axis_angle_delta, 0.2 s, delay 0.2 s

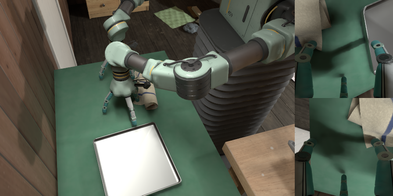R 572 -93 21, 6 -8 -99, 17 98 -7, 142, tips 0 -82 146, 71 41 146, -70 41 147. L 573 150 28, 2 24 -97, -26 94 22, 142, tips 0 82 147, 71 -41 147, -71 -41 147. Base. Camera 613 714 753, -14 -63 -76, -98 22 0

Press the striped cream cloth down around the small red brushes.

right position: 0.8 -1.8 -0.2; rotation: -0.24 -0.96 0.10 0.5; thumb: 0.0 0.0 0.0; index: 0.0 0.0 0.0; middle: 0.0 -0.1 0.0
left position: 0.3 1.2 -0.2; rotation: 0.71 -0.71 0.00 0.3; thumb: 0.0 0.0 0.0; index: 0.1 -0.2 0.0; middle: 0.0 0.0 0.0
base: 0.0 0.0 0.0
